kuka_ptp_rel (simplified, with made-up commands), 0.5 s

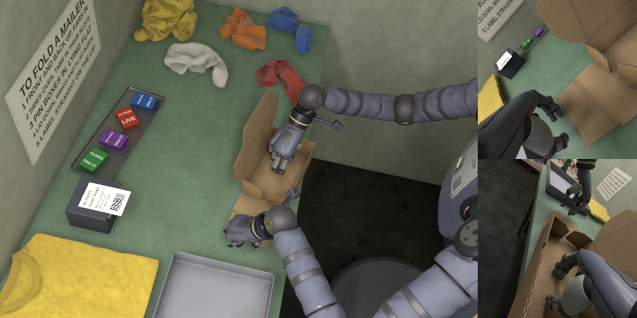R joints 33 20 -33 90 57 -80 -40, 526 -75 18, -1 -3 -100, 27 96 -3, 34, tips 15 22 124, 24 71 125, 6 71 125, -10 40 66, -22 39 59. L joints 38 45 -49 105 39 -73 37, 537 214 30, -12 2 -99, -98 16 13, 28, tips 16 -26 123, 23 -69 124, 6 -68 124, -10 -40 64, -21 -39 58. Torso joints 690. Base. Camera 397 848 1246, 17 -58 -80, -92 -38 7

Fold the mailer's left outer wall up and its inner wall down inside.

R: PTP_REL {A1 -0.82, A2 0.05, A3 0.04, A4 -1.71, A5 0.30, A6 1.60, A7 -1.81}
R: GRIP(38.0)
R: SET_thumb({thumb_x -0.3, thumb_y -1.5, thumb_z 0.9})
R: SET_index({index_x 0.0, index_y 2.0, index_z 1.6})
R: SET_middle({middle_x 0.0, middle_y 1.4, middle_z 0.2})
L: PTP_REL {A1 0.27, A2 -0.45, A3 -0.13, A4 -0.77, A5 0.04, A6 0.03, A7 -0.31}
L: GRIP(35.2)
L: SET_thumb({thumb_x -0.4, thumb_y -0.6, thumb_z -0.4})
L: SET_index({index_x 0.0, index_y 0.3, index_z 0.0})
L: SET_middle({middle_x 0.0, middle_y -0.6, middle_z -0.5})
L: SET_ring({ring_x 0.8, ring_y 0.1, ring_z 0.4})
L: SET_little({little_x -0.1, little_y 0.0, little_z 1.2})
SET_torso({t1 -0.9})
